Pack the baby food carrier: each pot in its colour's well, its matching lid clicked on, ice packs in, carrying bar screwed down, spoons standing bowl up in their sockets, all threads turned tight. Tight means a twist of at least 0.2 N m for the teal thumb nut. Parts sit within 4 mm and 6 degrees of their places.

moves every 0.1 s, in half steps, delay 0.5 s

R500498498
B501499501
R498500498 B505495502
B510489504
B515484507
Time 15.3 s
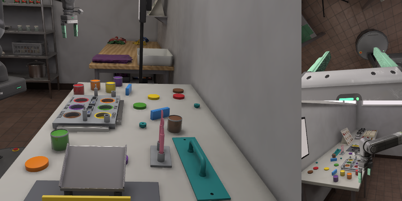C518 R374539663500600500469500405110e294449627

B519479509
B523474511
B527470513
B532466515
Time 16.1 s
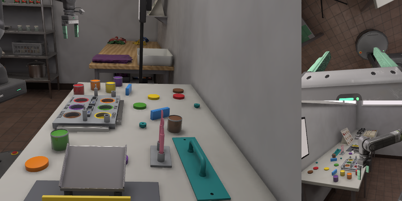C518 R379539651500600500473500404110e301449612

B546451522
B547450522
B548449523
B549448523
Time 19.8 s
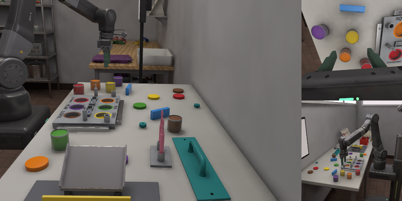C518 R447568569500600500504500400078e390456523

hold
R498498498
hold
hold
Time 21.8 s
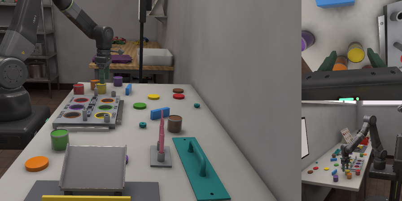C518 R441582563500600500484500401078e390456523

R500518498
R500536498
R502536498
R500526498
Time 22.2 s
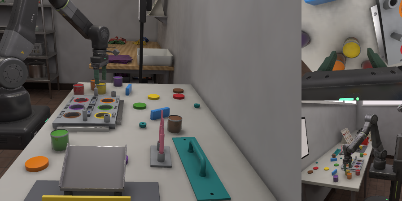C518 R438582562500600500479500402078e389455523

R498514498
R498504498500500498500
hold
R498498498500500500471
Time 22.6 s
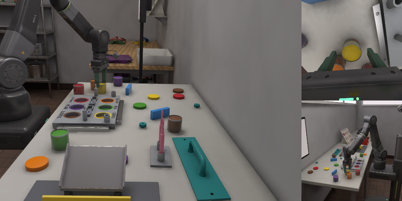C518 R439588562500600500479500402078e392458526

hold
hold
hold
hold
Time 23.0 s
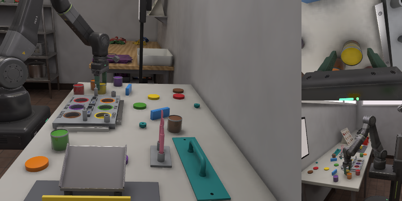C518 R438590562500600500479500402078e392458527

hold
hold
hold
R500478498
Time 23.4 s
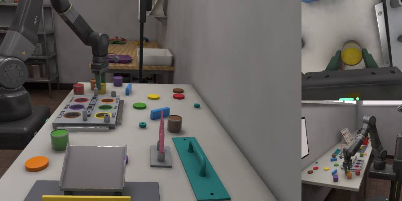C518 R438590562500600500479500402051e392458528

R501452496
R501422490
R503404480
R506404456
R512418435
R516444415
R520470402
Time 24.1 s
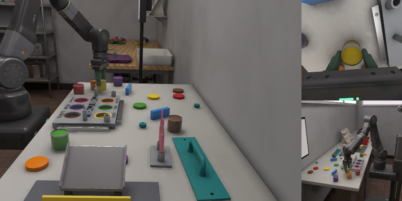C518 R439580561500600500479500402051e388455521

R522492394
R520506392
R520512392
R522514392
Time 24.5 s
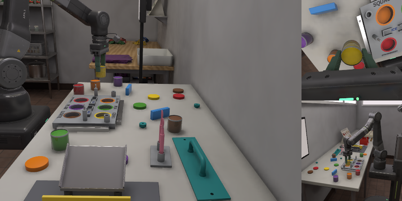C518 R441563548500600501479501402051e380449506

R522514392
R520516392
R522516392
R522514392
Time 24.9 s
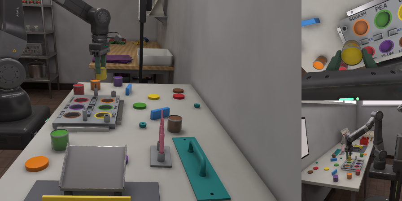C518 R446563525500600501479501402051e378448498

R520514392
R519520396
R516534417
R513544441
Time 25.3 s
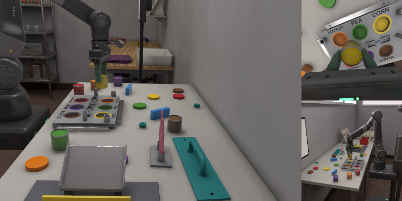C518 R450566501500600501479501402051e380448494

R507540469
R502530488
R498516498
hold
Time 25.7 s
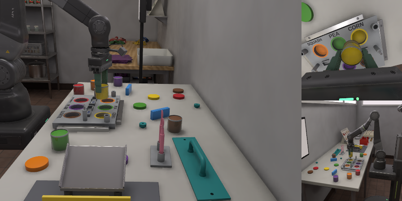C518 R454571480500600501479501402051e387449490

hold
hold
hold
hold
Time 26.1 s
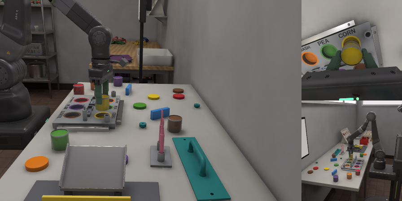C518 R455578476500600500479500402051e394451489

R500500502
hold
R500498502
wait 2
R498512500
R498524500
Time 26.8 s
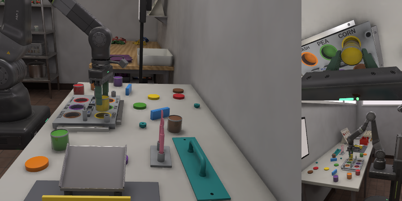C518 R455578476500600500479500402051e394451489

R500528500
R500524502
R498522502
R498518500
R498516500
R498514500
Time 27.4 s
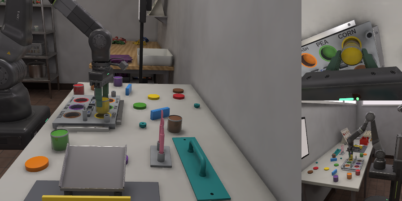C518 R455581476500600500479500402051e398452489

R498508500
hold
hold
R498500500500500500510
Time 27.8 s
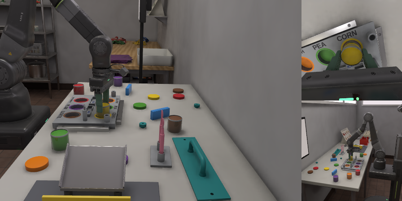C518 R455586476500600500479500402051e402454490

hold
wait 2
R500500500
hold
R498486500
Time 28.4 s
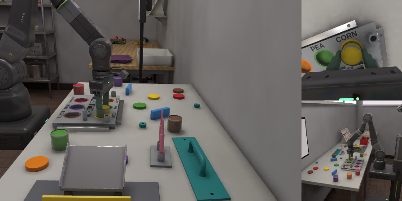C518 R455588476500600500479500402051e403454490

R498464500
R515452496500500500517
R542454490
R569468484
R586486478
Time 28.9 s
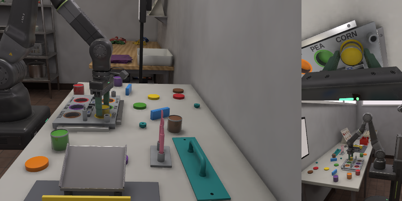C518 R455588476500600500479500402061e402454490

R595498475
R597500476
R597500476
R595500475
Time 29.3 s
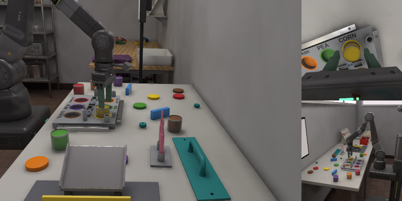C518 R462578475500600500479500402061e401453489

R595500475
R595498475
R595498475
R592498477
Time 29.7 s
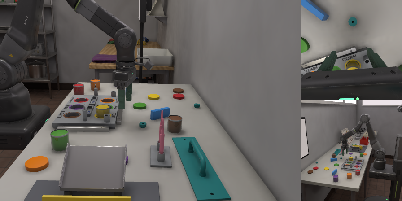C518 R483578469499600500479500402078e416461486

R584504480
R567512484
R544516488
R519518495
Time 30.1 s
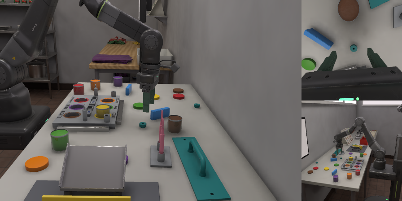C518 R504578464499600500479500402078e431471484

R504514499
hold
hold
R498500502
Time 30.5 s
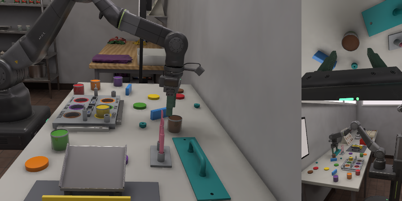C518 R521580459499600500479500402078e442481481

hold
R498508502
R497526504
R499536506
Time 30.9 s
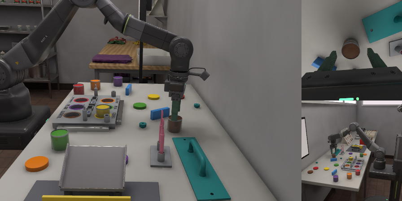C518 R523582459500600500479500402078e443482481

R497532504
R498520502
hold
R498500500
R498498500500502500470
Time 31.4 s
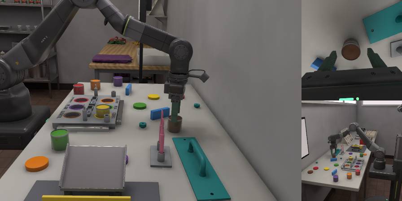C518 R523586459500600500479500402078e445484482

hold
hold
hold
hold
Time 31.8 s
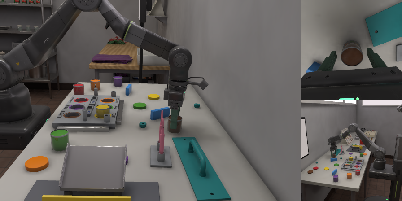C518 R523590460500600500479500402078e445485481

hold
hold
hold
hold
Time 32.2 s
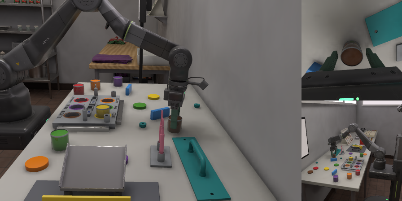C518 R523590460500600500478500402052e445486481

hold
R498496502
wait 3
R496476499
R494452501
R484426502
R469412506
R444414508
R423430513
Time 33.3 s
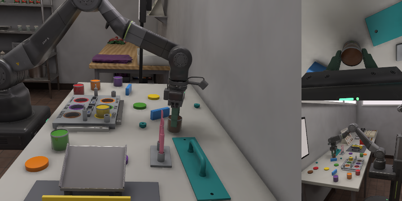C518 R523590460499600500478500402051e445485482

R409454515
R399476516
R394490517
R394496517
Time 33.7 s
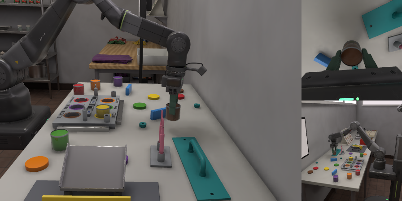C518 R518573460500600500478500402051e434474483

R392498517
R392498517
R392496517500500500500
R394498517
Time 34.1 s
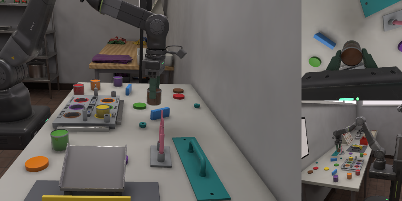C518 R498565463500600500478500402051e416461485

R394498517
R394498517
R392498517
R395500515
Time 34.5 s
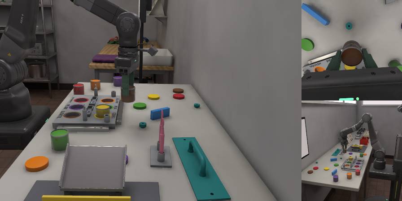C518 R474565467500600500478500402051e398452486

R397510515
R407524515
R432542510
R461552506
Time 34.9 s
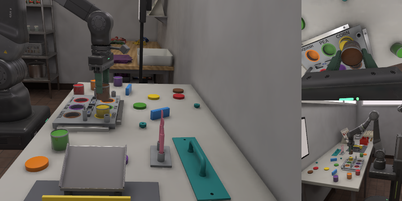C518 R451565471501600500478500402051e378447488

R483546504
R496530501
R498514500
hold
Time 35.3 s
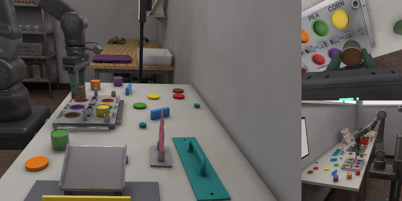C518 R430569474501600500478500402051e365446488

hold
hold
hold
hold
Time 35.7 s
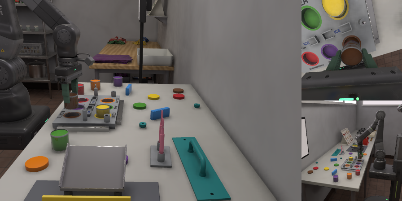C518 R426578475500600500478500402051e371446488

R502500500
hold
R502500500
hold
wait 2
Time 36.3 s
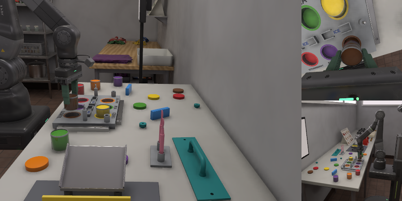C518 R426578475500600500478500402051e371446488

R498512500
R498526500
R500528500
R500524500
R500522500
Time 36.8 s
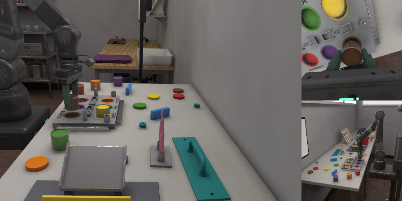C518 R427578475500600500478500402051e371447488

R500520500
R500518500
R498516500
hold
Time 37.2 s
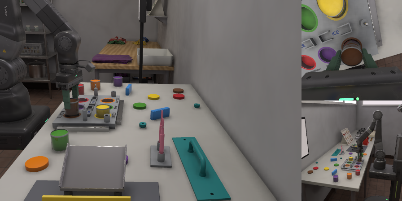C518 R427584475500600500478500402051e378447488

hold
hold
R500500500500500500510
hold
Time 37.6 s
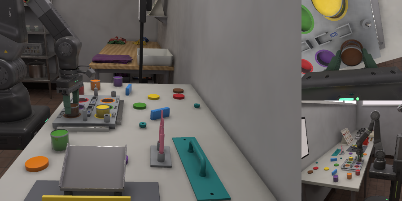C518 R427588475500600500478500402051e384448489

hold
hold
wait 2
R498488502
R498466500
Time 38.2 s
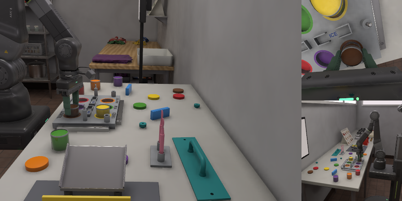C518 R427588475500600500478500402052e385448489

R501452482500500500517
R505452452
R509464425
R510484406
R509498396
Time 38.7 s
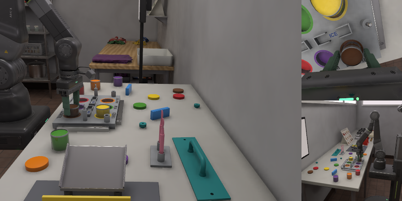C518 R427586475500600500478500402061e380448488

R510502392
R510502392
R511502395
R510504402
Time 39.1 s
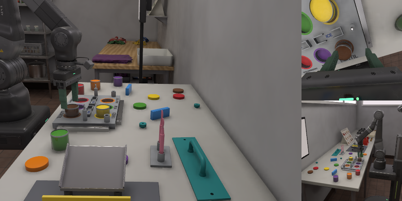C518 R428577463500600501478501402078e376447485

R508510418
R504518444
R502524472
R501518492
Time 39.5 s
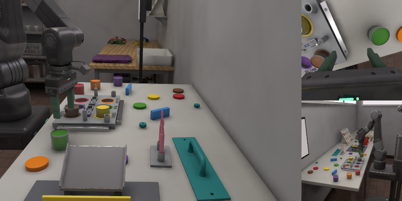C518 R430577439500600501478501402078e385449476

R500508500
hold
hold
hold
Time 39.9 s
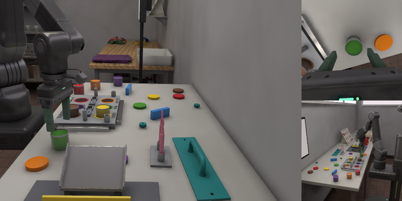C518 R431580424500600501478501402078e392452468

hold
hold
R498498502
hold
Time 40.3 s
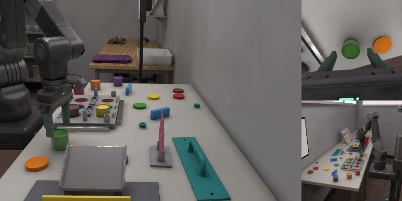C518 R432582423500600500478500402078e393452468

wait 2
R499518504
R501536506
R501536504
R500526502
R498514502
hold
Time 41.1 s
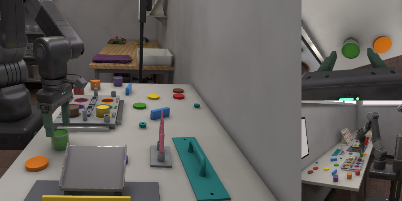C518 R431583423500600500478500402078e394453467

hold
R500498502500500500471
hold
hold
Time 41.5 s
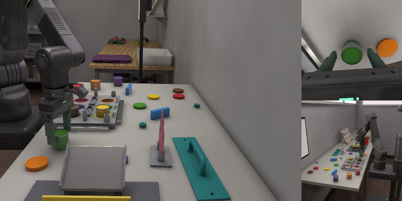C518 R432590424500600500478500402078e398455464

hold
hold
hold
hold
hold
